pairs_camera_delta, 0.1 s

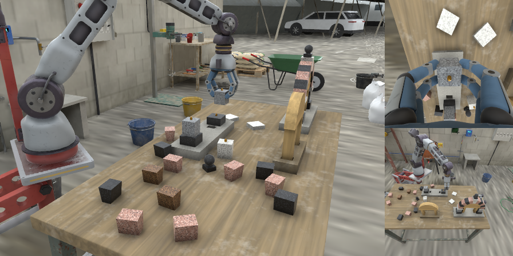R 113 -133 1160, 0 94 35, 89 16 -43, 37, tips 18 -26 146, 18 27 146, -18 27 146, -18 -26 146. Base. Camera 423, 0 -94 -35

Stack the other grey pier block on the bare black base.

position x=-17 y=+6 z=-25 rotation rx=-0.4 ry=-0.6 rz=+0.2 grip=-15 thumb thumb_x=+0 thumb_y=+30 thumb_z=-13 index index_x=+0 index_y=-44 index_z=-22 middle middle_x=+0 middle_y=-43 middle_z=-22 ring ring_x=+0 ring_y=+41 ring_z=-21 | base forward=+0 left=+0 turn_left=+0.0
